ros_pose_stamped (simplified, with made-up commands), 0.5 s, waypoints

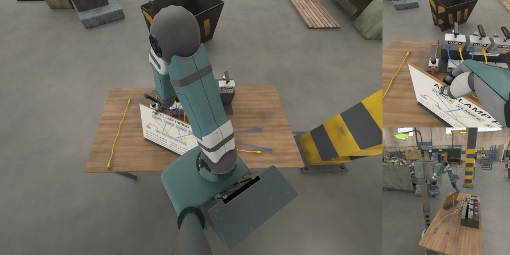R 495 83 1101, 12 58 -81, 60 -69 -41, 0, tips 15 40 124, 21 54 126, 4 54 124. Base. Head -30 63. Camera -6 141 1811, 39 -23 -89, -51 -86 0
pose: {position: {x: 0.4950, y: 0.0835, z: 1.1006}, orientation: {x: -0.907, y: -0.286, z: -0.150, w: 0.272}}
gripper: {position: 0.0000}
thumb: {thumb_x: 0.0150, thumb_y: 0.0399, thumb_z: 0.1245}
index: {index_x: 0.0208, index_y: 0.0542, index_z: 0.1257}
middle: {middle_x: 0.0037, middle_y: 0.0538, middle_z: 0.1243}
base: {forward: 0.0000, left: 0.0000, turn_left: 0.000}
head: {pan: -0.531, tilt: 1.100}

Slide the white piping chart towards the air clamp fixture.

pose: {position: {x: 0.4961, y: 0.0823, z: 1.1005}, orientation: {x: -0.907, y: -0.286, z: -0.150, w: 0.272}}
gripper: {position: 0.0036}
thumb: {thumb_x: 0.0149, thumb_y: 0.0366, thumb_z: 0.1246}
index: {index_x: 0.0205, index_y: 0.0578, index_z: 0.1258}
middle: {middle_x: 0.0036, middle_y: 0.0574, middle_z: 0.1243}
base: {forward: 0.0003, left: 0.0000, turn_left: 0.000}
head: {pan: -0.529, tilt: 1.100}
